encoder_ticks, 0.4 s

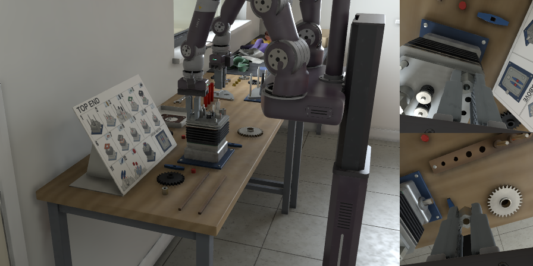R joints -8 2 44 105 0 29 -164, 362 -146 213, 0 0 -100, -15 -99 0, 16. L joints -16 22 29 109 -1 21 -67, 379 99 171, 0 1 -100, 99 10 0, 16. Torso joints 841. Base. Camera -159 1514 694, 32 -88 -36, -94 -34 0
1958,2071,2551,3244,2052,2374,181,16,1864,2293,2380,3284,2036,2286,1284,16,841,0,0,2048

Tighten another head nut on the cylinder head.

1958,2071,2552,3243,2052,2374,182,0,1867,2294,2379,3283,2042,2289,716,0,841,0,0,2048
